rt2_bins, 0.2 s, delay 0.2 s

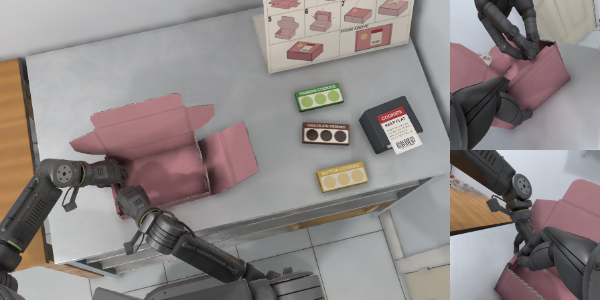R 396 104 89, 21 38 -90, 92 24 32, 0, tips 12 35 104, 18 43 106, 3 41 105, -11 42 102, -24 44 92. L 468 120 19, 1 -5 -100, -1 100 -5, 5, tips 12 -32 103, 18 -49 105, 3 -50 103, -10 -50 100, -23 -51 91. Base. Camera 83 -88 1402, 28 -7 -96, -23 -97 0

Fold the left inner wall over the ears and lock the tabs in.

0 128 127 126 128 128 128 253 128 128 128 128 128 128 128 128 128 128 128 128 128 128 128 128 128 127 128 128 128 255 128 128 128 128 128 128 128 128 128 128 128 128 128 128 128 128 128 128
